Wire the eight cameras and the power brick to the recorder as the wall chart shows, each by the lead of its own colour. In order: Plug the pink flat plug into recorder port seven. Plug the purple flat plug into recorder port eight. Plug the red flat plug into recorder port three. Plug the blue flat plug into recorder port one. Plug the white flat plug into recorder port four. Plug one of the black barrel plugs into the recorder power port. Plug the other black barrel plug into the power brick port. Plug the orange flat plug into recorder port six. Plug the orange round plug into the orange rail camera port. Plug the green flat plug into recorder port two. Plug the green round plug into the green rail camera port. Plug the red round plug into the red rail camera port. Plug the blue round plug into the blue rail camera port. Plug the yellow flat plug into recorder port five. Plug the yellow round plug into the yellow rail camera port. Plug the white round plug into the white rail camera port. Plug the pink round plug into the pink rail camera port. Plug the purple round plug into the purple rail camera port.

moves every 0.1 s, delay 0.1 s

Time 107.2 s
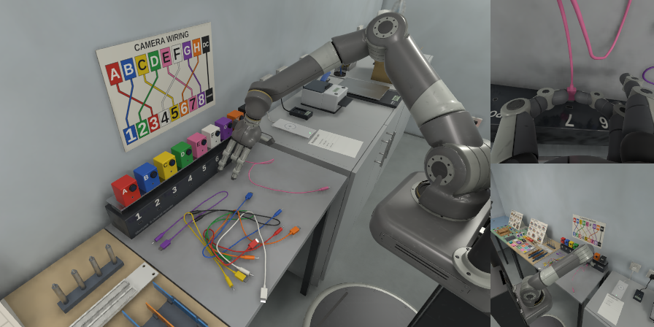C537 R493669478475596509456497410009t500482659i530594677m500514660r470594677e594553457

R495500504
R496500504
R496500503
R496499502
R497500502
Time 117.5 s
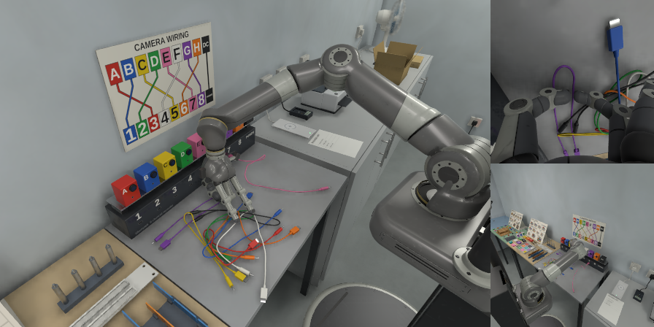C537 R478679428503599486569488429001t500486658i530624657m500511660r470619662e566571450

Rt500504500m500495500
Rt500504500m500495500
Rt500505500m500494500
hold
R500501500t500506499
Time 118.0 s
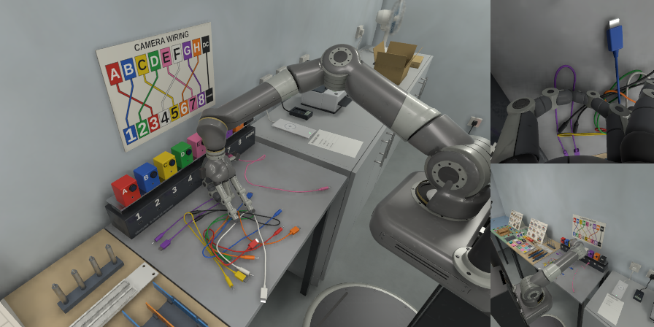C537 R478679428503599486569488429000t500489659i530624657m500508662r470619662e566571450

Rt500502498m500497498
Rt500505496i500499501m500491495r500504496
Rt500508494i500495504m500486491r500501500
Rt500511493i500491508m500482489r500496503
Rr500494505
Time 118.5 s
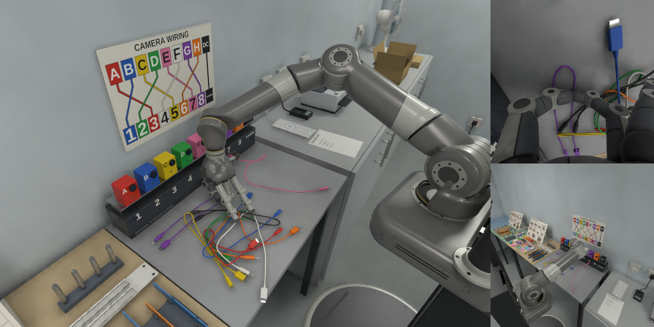C537 R478679428503599486569488429000t500490659i530622660m500507661r470619662e566571450

Rt500510494i500492506m500483490r500492506
Ri500492506r500492505
R501498501i500492506r500493504
R502492502i500492505r500494504
R503486504i500495504r500492505
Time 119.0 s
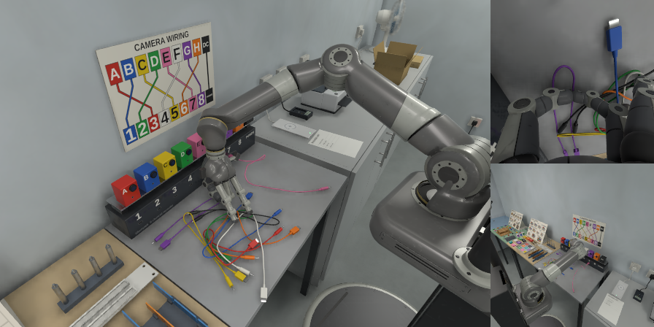C537 R478678428503599486569488429000t500490658i530612668m500507661r470607670e566570450

R506482507r500492504
R509480510i500496502r500496502
R512482513i500497501r500498501
R513484514t500505497i500499501m500492495r500497501
R514485514i500499500r500500499
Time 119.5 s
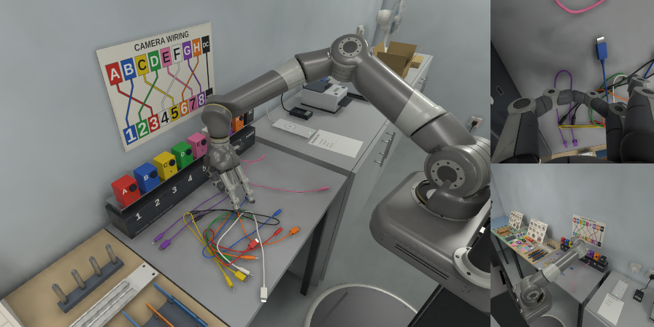C537 R483668433503599487569488429000t500490658i530604672m500507661r470601674e573563452

R512485513t500504497i500494503m500495496r500496502
R510488511t500502498i500502499m500497497r500497501
R506492508t500501499i500512492m500498498r500506497
R503497503t500501499i500517489m500497498r500510494
Ri500513491r500512494
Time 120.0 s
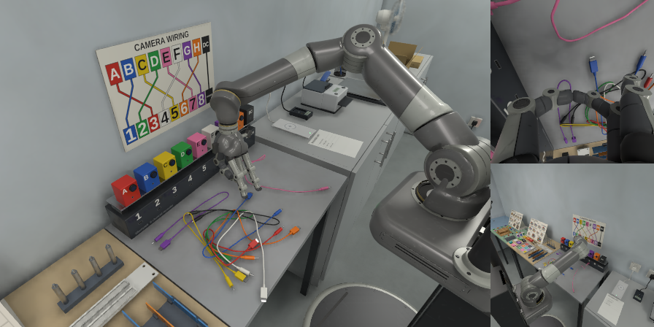C537 R488662439503599486569488429000t500489658i530606672m500509661r470599674e578559453

Rr500508496
Rm500497498r500504498
Ri500504497r500501499
Rt500501498r500501499
R499500499t500500498i500504496m500498498r500502498
R498502498t500495499i500505496m500504499r500507495
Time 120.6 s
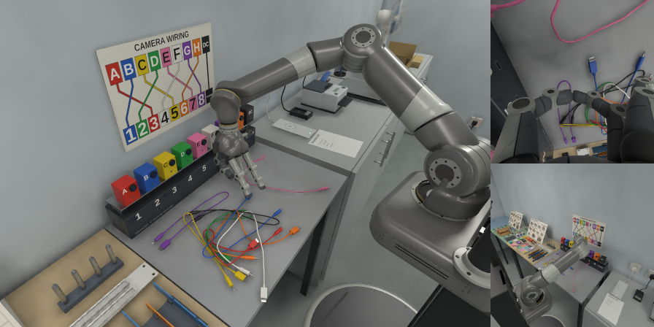C537 R488662439503599486569488429000t500489658i530615666m500509660r470610668e578559453

R496505495t500489500i500509492m500511500r500512491
R493509491501499500500t500488501i500510491m500513500r500512491e492509500
R491513487501498501500t500491501i500509492m500509501r500509493e489510499
R489518485501498501500t500496500i500508493m500504500r500505496e487510497
R491520487i500505496
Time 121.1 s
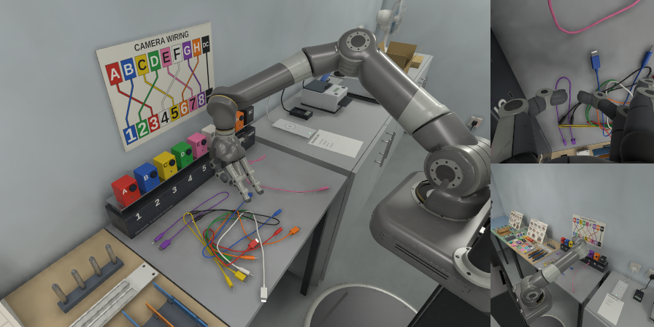C537 R485667435503599487570489430019t500478658i530620661m500520660r470624658e573563452

R494519492500499501500i500504496
R498516497500499501500i500501499m500499500
R500514500t500501500
R501511500
R500509500m500499500
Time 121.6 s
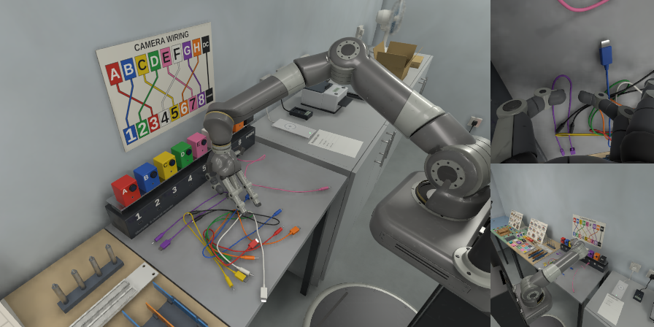C537 R482677432503599488571490431019t500478657i530625657m500520660r470625657e570568452

R500507500
R500504500
R501502500t500501501
hold
hold
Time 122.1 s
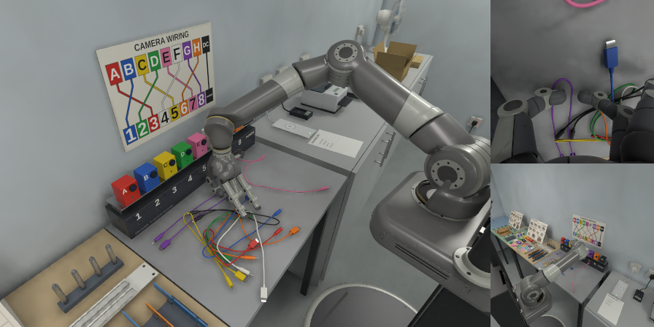C537 R482679431502599488572490431017t500478657i530625657m500519660r470625657e570569452

Rt500503500m500497500
Rt500505500m500495500
hold
Rt500504500m500495500
R500501500t500503500m500495500
Rt500503500m500495500
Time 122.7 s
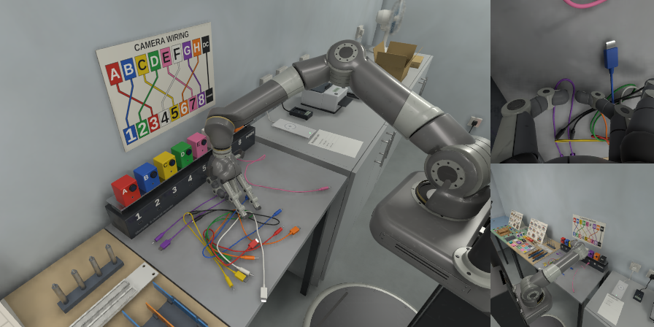C537 R482679432502599488572490431007t500483658i530625657m500514660r470625657e570569452

Rt500504500m500495500
Rm500495500
Rt500504500m500495500
Rt500504500m500495500
Rt500504500m500495500
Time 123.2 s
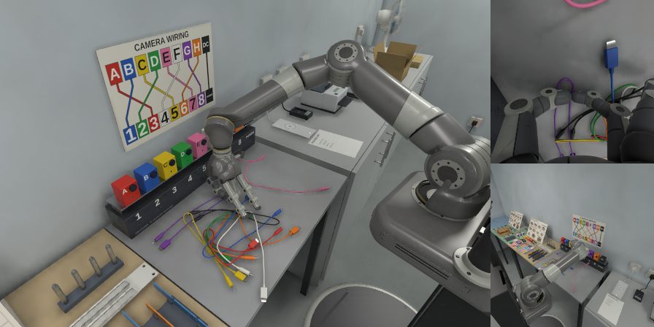C537 R482679432502599488572490431000t500487658i530625657m500507660r470625657e570569452

Rt500504500
Rt500501499m500498499
Rt500505497i500497503m500492495r500497502
Rt500508495i500493506m500487492r500493506
Rt500510494i500493506m500484490r500492507
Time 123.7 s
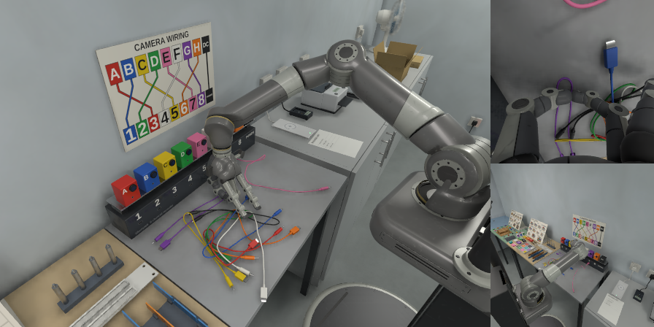C537 R482679432502599488572490431000t500488658i530624658m500506661r470623659e570569452

Ri500492506r500492506
Ri500492506r500492506
Ri500492506r500492506
Ri500492505r500492505
Ri500492505r500492505
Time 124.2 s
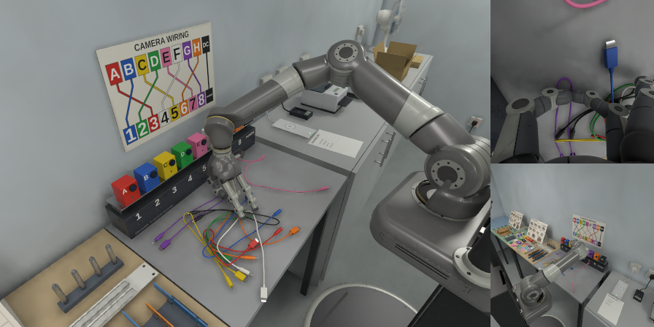C537 R482679432502599488572490431000t500488658i530612667m500506660r470612667e570569452

Ri500492505r500494504
Ri500492505r500493504
Ri500493504
Ri500495502r500496502
Rr500496502
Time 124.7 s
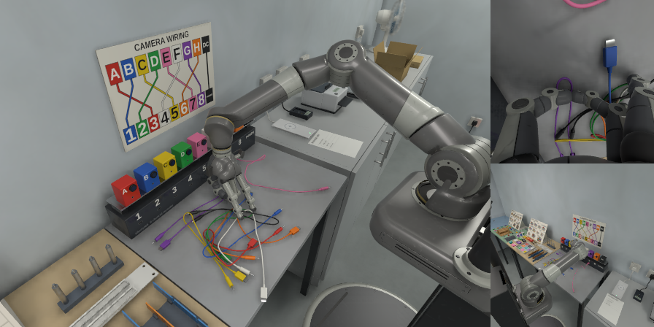C537 R482679431503599488572489431000t500488658i530603673m500506660r470603673e569569452

R500501501i500495502r500496502
R501495502i500493503r500495502
R503488504i500493504
R505483507r500495502
R508481509i500497501r500496502
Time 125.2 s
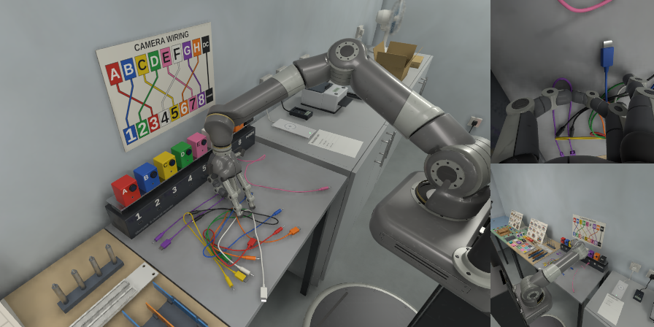C537 R483676433503599488572490431000t500488658i530597676m500506661r470598675e572566452

R510481512
R511482514e515490504
R512483515e514492504
R512485514e513492503
R509487511e511492502
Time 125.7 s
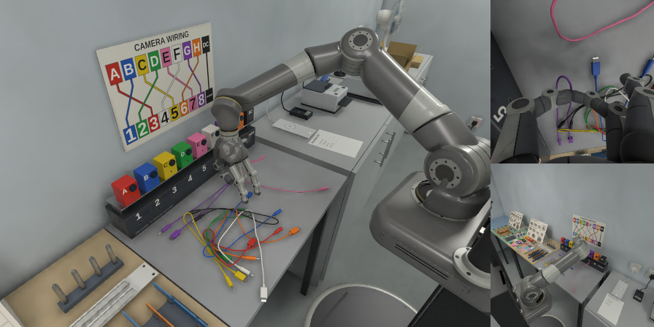C537 R489666440502599488572490431000t500488658i530594676m500506661r470595676e580560454

R507490508e507494501
R504495505
hold
hold
hold
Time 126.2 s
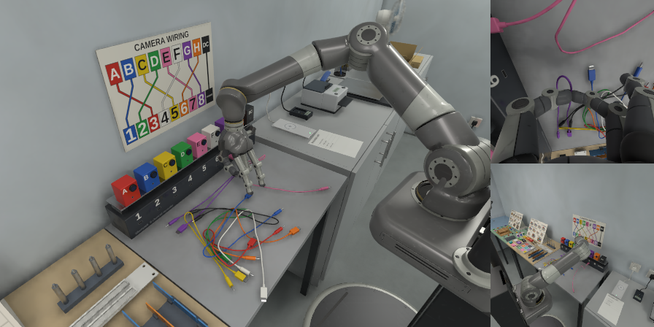C537 R492662443502599488572490431000t500488658i530594676m500506661r470595676e582558455

hold
hold
hold
R501494502
R502487505500501500500
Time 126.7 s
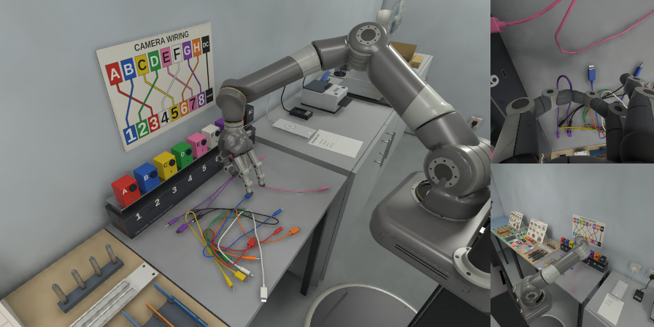C537 R492662443503599488572490431000t500488658i530594676m500506661r470595676e583558454

R504481507500502500500
R505478509500502500500
R506476511500502500500
R507475512500502499500
R508477514500502499500
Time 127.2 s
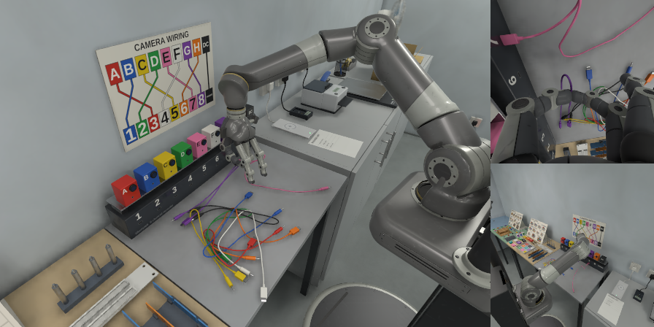C537 R494650448502599488569490429000t500488658i530594676m500506661r470595676e587551453

R508480514500502500500
R506483512500502500500e509495501
R504487509
R502494504
hold
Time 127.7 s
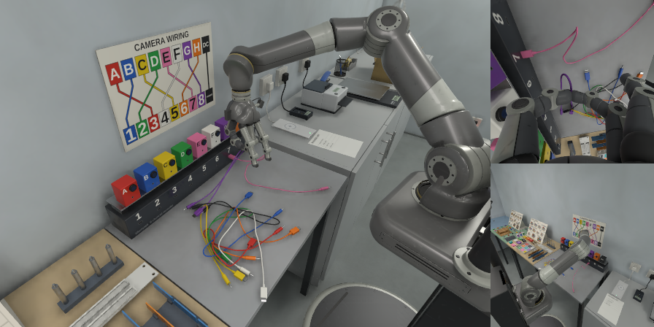C537 R497641454502599488567490426000t500488658i530594676m500506661r470595676e592548452

R500500500
hold
hold
hold
hold
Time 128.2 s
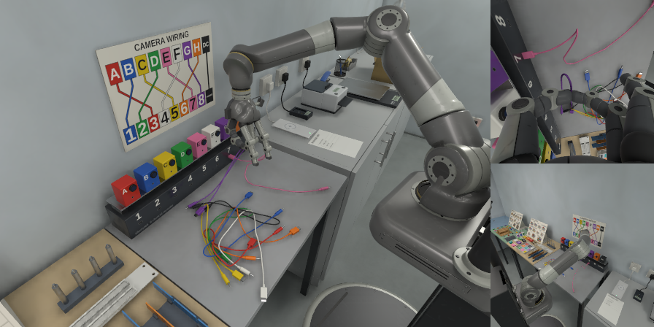C537 R497641454502599488567490427000t500488658i530594676m500506661r470595676e591548452

hold
R500499499
R499495495500501500500
R497491489
R496487483500501500500
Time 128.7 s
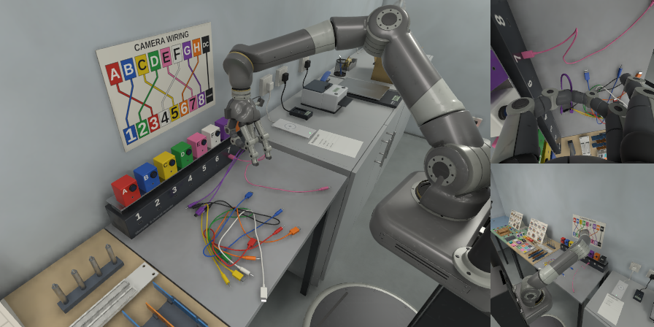C537 R497640453502599488566490426000t500488658i530594676m500506661r470595676e591547451

R495483479
R493480475500501500500
R492479473
R491479472500501500500
R490479471499502500500
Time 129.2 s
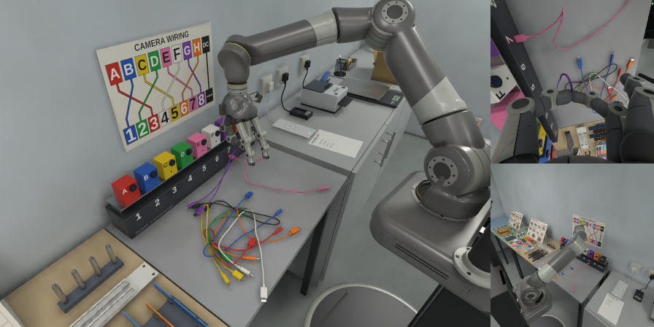C537 R493630439502599488565490425000t500488658i530594676m500506661r470595676e589541445

R489480470
R487482469500501500500e489496489
R486483469500502500500
R486484470
R486482472500501500500
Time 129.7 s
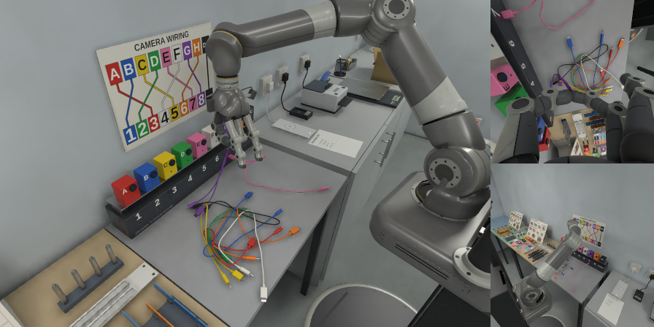C537 R486619423501599488563490423000t500488658i530594676m500506661r470595676e583538438

R486480474500501500500
R487478478
R489477481
R490477485
R492478488
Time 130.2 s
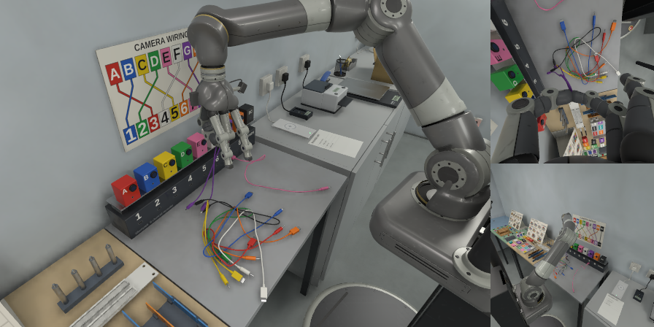C537 R479607410501599488562490422000t500488658i530594676m500506660r470595676e576535430

R494481491
R495486493
R497492496
hold
hold
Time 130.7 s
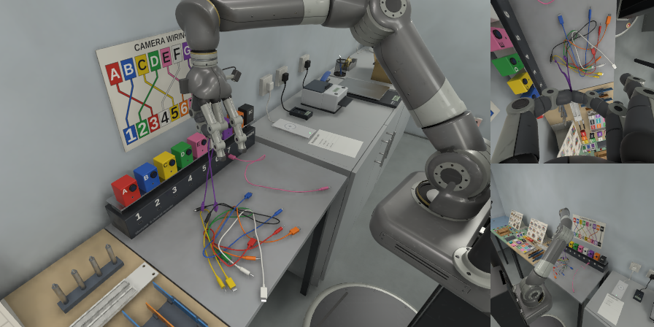C537 R477600406501599488562490422000t500488658i530594676m500506660r470595676e574534426

hold
hold
hold
hold
hold
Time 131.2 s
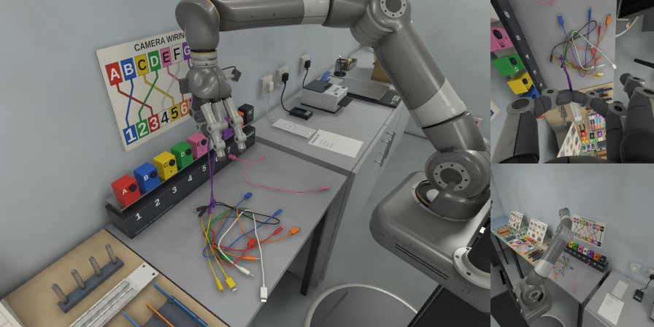C537 R477600406501599488562490422000t500488658i530594676m500506660r470595676e574534426

hold
hold
hold
hold
hold
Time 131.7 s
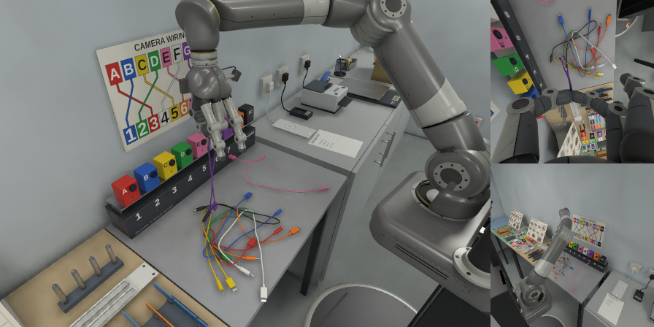C537 R477600406501599488562490422000t500488658i530594676m500506660r470595676e574534426

hold
hold
hold
hold
hold
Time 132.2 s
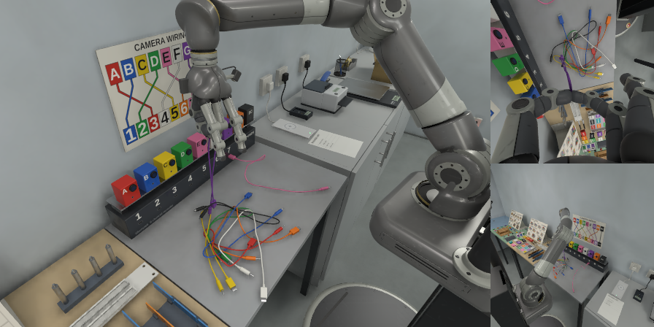C537 R477600406501599488562490422000t500488658i530594676m500506660r470595676e574534426

hold
hold
hold
hold
hold
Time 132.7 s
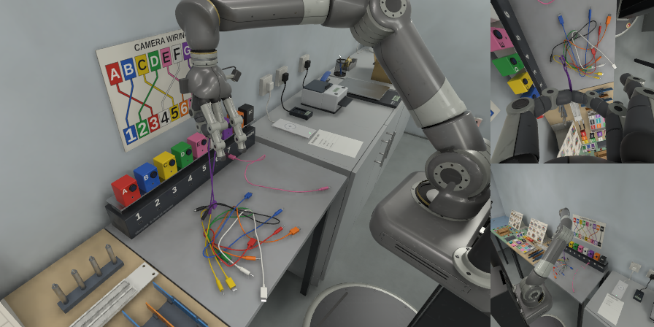C537 R477600406501599488562490422000t500488658i530594676m500506660r470595676e574534426

hold
hold
hold
hold
hold
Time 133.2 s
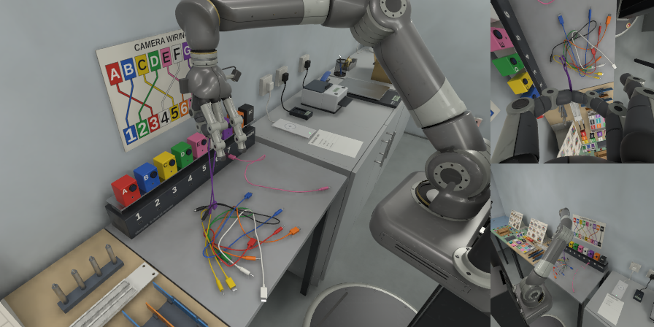C537 R477600406501599488562490422000t500488658i530594676m500506660r470595676e574534426

R497495504500501500500
R494490509500502500500
R493486513500502500500
R493483516
R497482521500502500500
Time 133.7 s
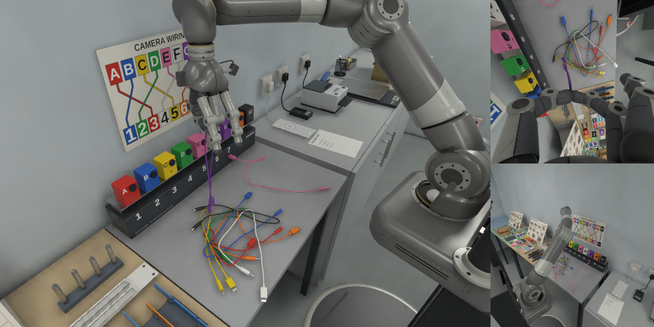C537 R474595410501599488560490421000t500488658i530594676m500506660r470595676e571535425

R501484523500502500500
R507486525500502500500e505500505
R512488525501502500500e510498507
R515491524
R516492522500501500500
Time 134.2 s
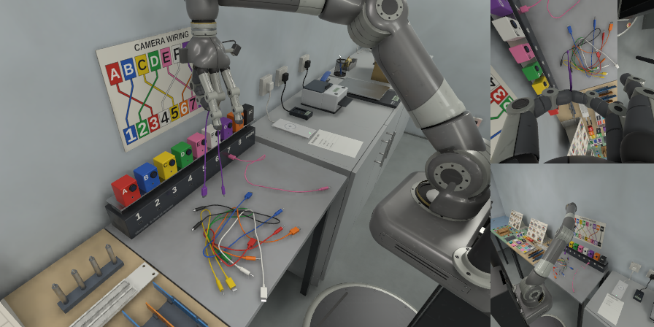C537 R477587424500599488557490419000t500488658i530594676m500506660r470595676e575534427

R514494518
R510496514500501500500
R505498507
hold
R500500500500500499500
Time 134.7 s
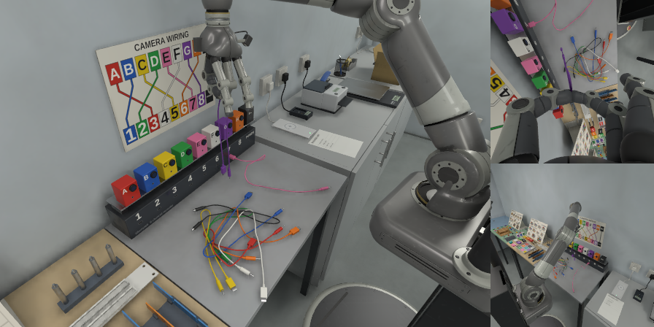C537 R482585431499599488556490418000t500488658i530594676m500506660r470595676e580532429

hold
hold
hold
hold
hold
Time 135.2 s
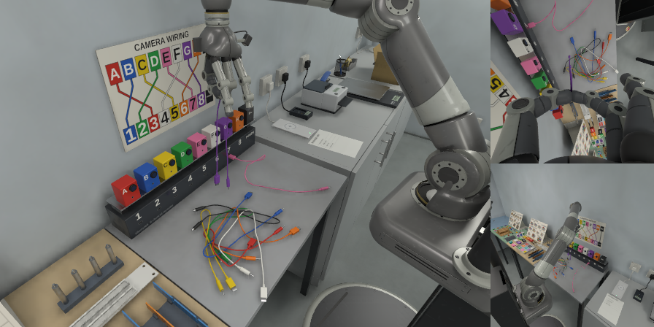C537 R482585431500599487556490418000t500488658i530594676m500506660r470595676e579533429

hold
hold
hold
hold
hold
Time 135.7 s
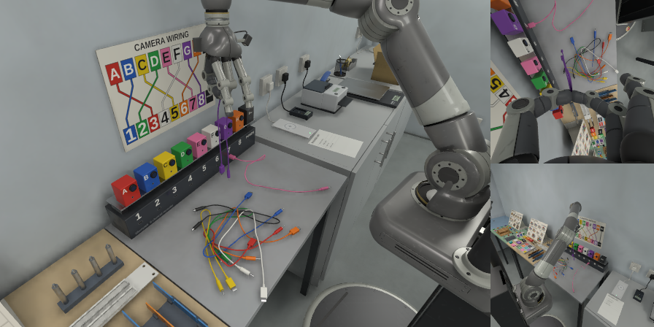C537 R482585431500599488556490418000t500488658i530594676m500506660r470595676e579533429

hold
hold
hold
hold
hold
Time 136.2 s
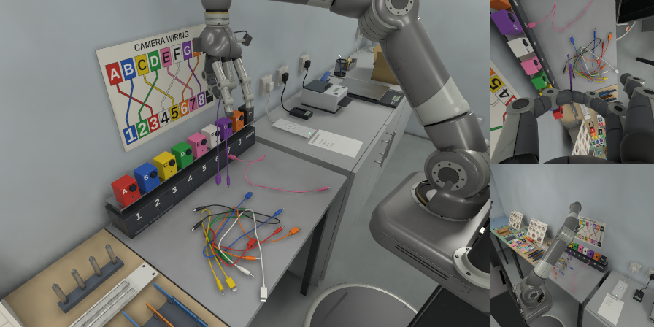C537 R482585431500599488556490418000t500488658i530594676m500506660r470595676e579533429

hold
hold
hold
hold
hold
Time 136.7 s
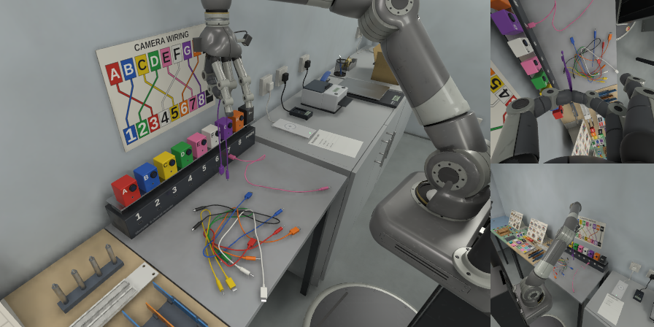C537 R482585431500599488556490418000t500488658i530594676m500506660r470595676e579533429

hold
hold
hold
hold
hold
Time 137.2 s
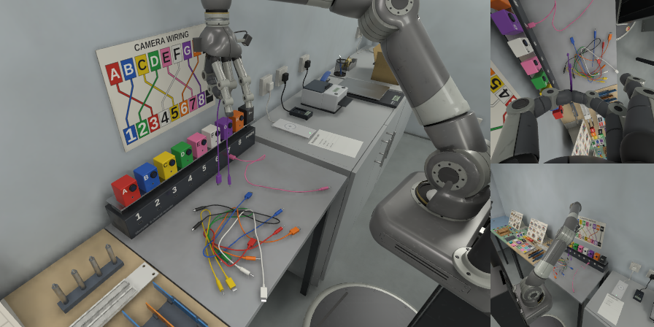C537 R482585431500599488556490418000t500488658i530594676m500506660r470595676e579533429

hold
hold
hold
hold
hold
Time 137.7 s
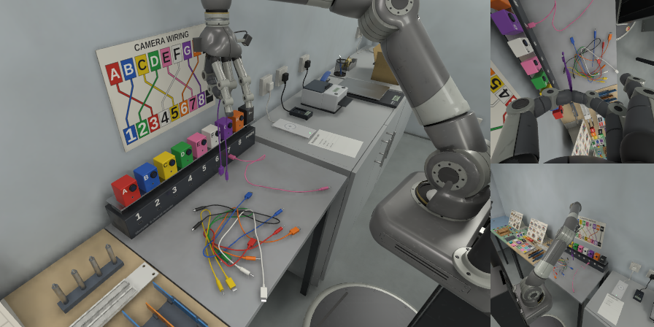C537 R482585431500599488556490418000t500488658i530594676m500506660r470595676e579533429

hold
hold
hold
hold
hold
